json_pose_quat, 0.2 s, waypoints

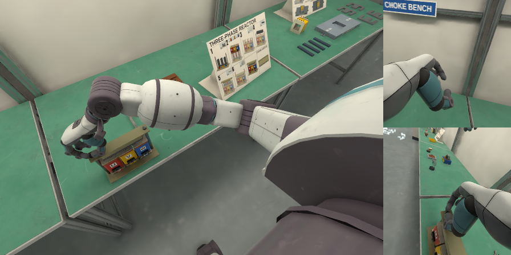R 537 79 929, -15 11 -98, 55 83 1, 0, tips 23 44 133, 29 70 136, 9 54 80. L 757 482 1145, 52 -52 -67, -84 -44 -32, 18, tips 24 -31 134, 25 -86 135, 8 -54 93. Base. Camera 126 -39 1500, 45 -32 -83, -58 -82 0
{"right": {"position": [0.537, 0.079, 0.929], "rotation": [0.089, -0.286, -0.954, -0.031], "gripper": 0.000, "thumb": [0.023, 0.044, 0.133], "index": [0.029, 0.070, 0.136], "middle": [0.009, 0.054, 0.080]}, "left": {"position": [0.757, 0.482, 1.145], "rotation": [0.069, 0.747, -0.527, 0.399], "gripper": 0.018, "thumb": [0.024, -0.031, 0.134], "index": [0.025, -0.086, 0.135], "middle": [0.008, -0.054, 0.093]}, "base": [0.000, 0.000, 0.000]}

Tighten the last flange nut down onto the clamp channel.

{"right": {"position": [0.539, 0.072, 0.926], "rotation": [0.088, -0.336, -0.937, -0.033], "thumb": [0.028, 0.062, 0.124], "index": [0.030, 0.053, 0.126], "middle": [0.009, 0.056, 0.078]}, "left": {"position": [0.758, 0.480, 1.144], "rotation": [0.069, 0.748, -0.528, 0.398]}}
